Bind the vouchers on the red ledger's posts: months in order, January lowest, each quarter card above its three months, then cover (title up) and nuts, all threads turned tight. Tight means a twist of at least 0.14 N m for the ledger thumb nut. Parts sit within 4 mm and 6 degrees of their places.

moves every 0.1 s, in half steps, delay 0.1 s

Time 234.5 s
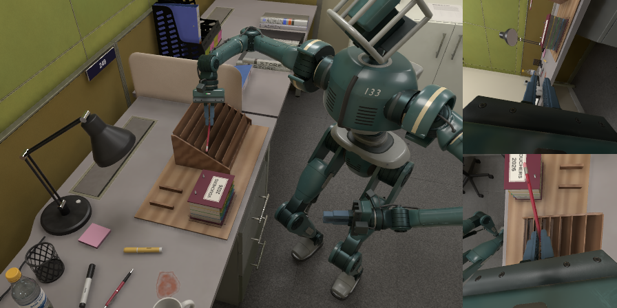C542 R476715530499590457400500503006e516672616 L563729434401508514508600498013e678686405

hold
hold
hold
hold
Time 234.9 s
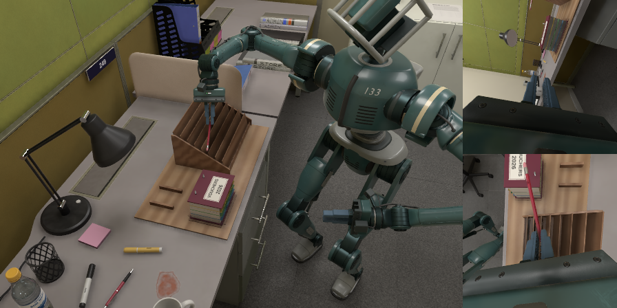C542 R476715530499590457400500503006e516672617 L563730434401508514508600498013e679686406

hold
R490500516
R479500534
R464500561
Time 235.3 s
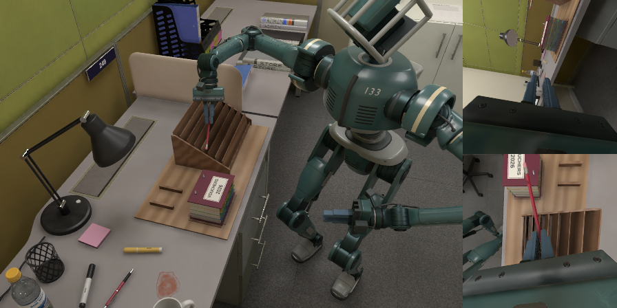C542 R475715532499590457400500503006e517672617 L563730434401508514508600498013e679686406

R451500580
R444500591
R443500593e513510507
R443500593e507510504
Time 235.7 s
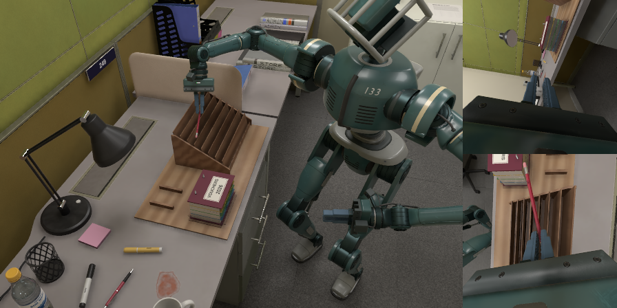C542 R464715550499590457400501503006e521674621 L563729434401508514508600498013e679686406

R441500592
R441500592
R444502591500498500500
R447506588
